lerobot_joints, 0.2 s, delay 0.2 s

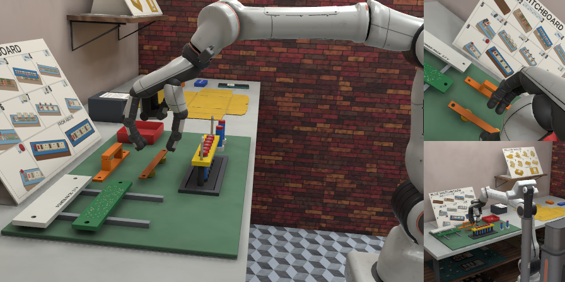R joints 0 2 91 -17 59 -14, 655 19 77, 0 0 -100, 100 -3 0, 46, tips 21 33 177, 33 100 178, 8 100 178, -14 57 94, -30 55 84. Torso joints 196. Base. Camera 439 895 368, 10 -95 -30, -99 -12 4
{"j1.pos": 0.0, "j2.pos": 1.6, "j3.pos": 91.2, "j4.pos": -16.7, "j5.pos": 58.7, "j6.pos": -13.8, "grip.pos": 34, "thumb_x.pos": 21.3, "thumb_y.pos": 32.8, "thumb_z.pos": 176.9, "index_x.pos": 33.4, "index_y.pos": 100.3, "index_z.pos": 178.0, "middle_x.pos": 8.4, "middle_y.pos": 100.3, "middle_z.pos": 178.0, "ring_x.pos": -13.9, "ring_y.pos": 56.9, "ring_z.pos": 93.9, "little_x.pos": -30.4, "little_y.pos": 55.1, "little_z.pos": 84.3, "t1.pos": 195.7, "forward.pos": 0.0, "left.pos": 0.0, "turn_left.pos": 0.0}

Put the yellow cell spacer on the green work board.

{"j1.pos": 0.2, "j2.pos": -7.7, "j3.pos": 93.9, "j4.pos": -18.5, "j5.pos": 66.6, "j6.pos": -17.4, "grip.pos": 34, "thumb_x.pos": 21.5, "thumb_y.pos": 32.9, "thumb_z.pos": 176.9, "index_x.pos": 33.3, "index_y.pos": 100.4, "index_z.pos": 178.0, "middle_x.pos": 8.4, "middle_y.pos": 100.4, "middle_z.pos": 178.0, "ring_x.pos": -13.9, "ring_y.pos": 56.9, "ring_z.pos": 93.9, "little_x.pos": -30.1, "little_y.pos": 55.1, "little_z.pos": 84.3, "t1.pos": 195.6, "forward.pos": 0.0, "left.pos": 0.0, "turn_left.pos": 0.0}
